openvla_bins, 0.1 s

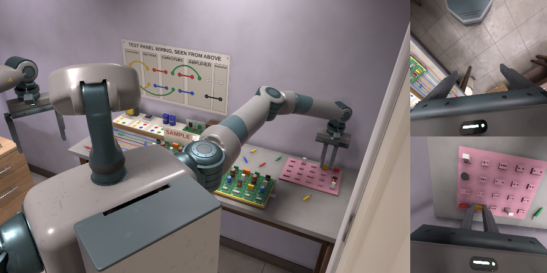R 525 126 1374, -1 86 52, -90 -24 37, 23. L -558 20 1084, -2 86 51, -80 30 -53, 128. Base. Camera 837, 2 -86 -51

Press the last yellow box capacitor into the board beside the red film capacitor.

128 123 126 128 128 128 1 128 128 128 128 128 128 255 128 128 128
